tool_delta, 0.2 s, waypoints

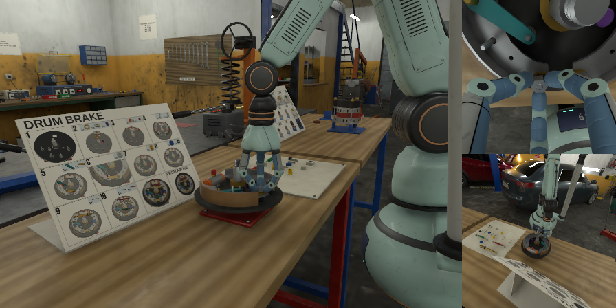R 68 270 737, 0 100 0, 90 0 43, 16, tips 0 -16 146, 14 8 146, -14 8 146. Base. Camera 355, 0 25 97, 100 1 0

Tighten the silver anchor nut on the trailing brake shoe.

R500500499500500485499t500500500i500500500m500500500 B500500500
